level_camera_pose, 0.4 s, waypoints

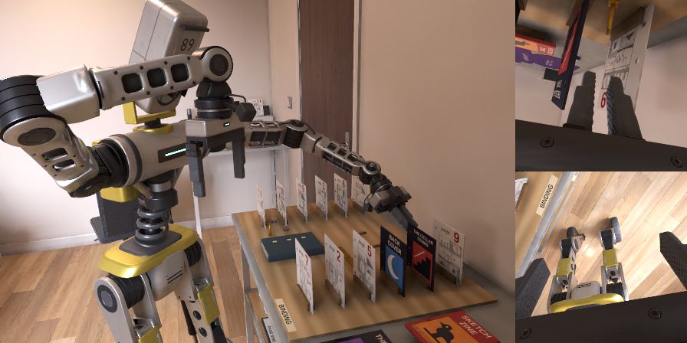R -80 205 675, 0 100 0, -54 0 -84, 110. L 416 471 1005, 37 57 -73, 89 0 45, 13. Base. Camera 604, -1 27 96, 100 5 0
R480551419500600500446500416110 L604618501537557427589500545013 B500500500

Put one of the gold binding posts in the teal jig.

L607633495538556426589499545013
